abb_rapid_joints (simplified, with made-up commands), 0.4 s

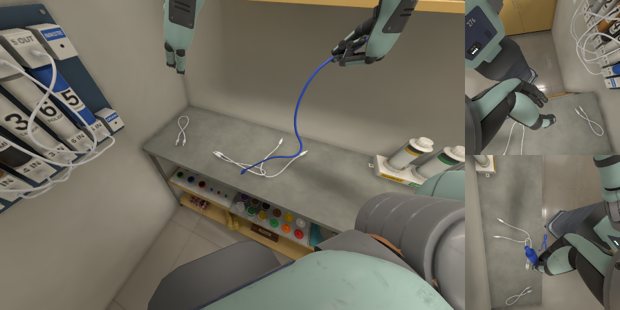R joints 123 104 -72 121 -107 130 4, 327 -332 1395, 83 -2 -56, -56 5 -83, 0, tips 13 34 105, 14 45 106, 6 38 52. L joints 138 21 -92 62 -106 128 8, 447 -47 1391, 77 7 -63, 62 -32 72, 25, tips 12 -20 104, 18 -58 105, 3 -59 106. Torso joints 364. Base. Head -20 48. Camera 80 -29 1492, 61 -23 -76, -34 -94 1
T_ROB_R: MoveAbsJ [122.8,103.7,-71.9,120.8,-106.9,130.5,4.5], v10, fine, tool0;
T_ROB_R: g_MoveTo 0.0;
T_ROB_R: Set_thumb [13.0,33.7,105.0];
T_ROB_R: Set_index [13.6,44.9,106.0];
T_ROB_R: Set_middle [5.6,37.8,52.1];
T_ROB_L: MoveAbsJ [137.8,21.0,-92.0,62.0,-105.9,128.5,7.8], v10, fine, tool0;
T_ROB_L: g_MoveTo 25.5;
T_ROB_L: Set_thumb [12.4,-20.3,104.2];
T_ROB_L: Set_index [17.6,-58.3,104.8];
T_ROB_L: Set_middle [2.9,-58.5,105.7];
Set_torso [364.1];
Set_base [0.0,0.0,0.0];
Set_head [-20.0,47.9];

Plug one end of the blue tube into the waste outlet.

T_ROB_R: MoveAbsJ [122.8,103.7,-71.9,120.8,-106.9,130.4,4.5], v10, fine, tool0;
T_ROB_R: Set_thumb [14.3,49.1,99.0];
T_ROB_R: Set_index [16.9,27.8,99.0];
T_ROB_R: Set_middle [5.5,37.8,52.4];
T_ROB_L: MoveAbsJ [118.5,28.5,-72.1,84.0,-100.4,107.0,30.8], v300, fine, tool0;
T_ROB_L: g_MoveTo 25.7;
T_ROB_L: Set_thumb [12.6,-20.5,104.2];
T_ROB_L: Set_index [18.4,-58.5,105.6];
T_ROB_L: Set_middle [2.9,-58.6,105.7];
